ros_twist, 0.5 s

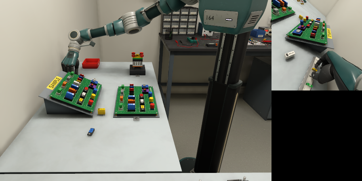R 449 -586 31, 0 0 -100, 78 62 0, 7, tips 15 31 124, 16 63 126, 7 44 75, -10 41 66, -21 39 59. Base. Camera 876 420 456, -59 -68 -44, -76 65 1

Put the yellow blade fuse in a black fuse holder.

twist: {linear: {x: 0.000, y: 0.000, z: 0.000}, angular: {x: 0.00, y: 0.00, z: 0.00}}
gripper: {position: 0.000}
thumb: {thumb_x: -0.001, thumb_y: 0.018, thumb_z: 0.000}
index: {index_x: 0.001, index_y: -0.020, index_z: 0.000}
middle: {middle_x: 0.000, middle_y: 0.000, middle_z: 0.000}
ring: {ring_x: 0.000, ring_y: 0.000, ring_z: 0.000}
little: {little_x: 0.000, little_y: 0.000, little_z: 0.000}
cmd_vel: {linear: {x: 0.000, y: 0.000}, angular: {z: 0.000}}
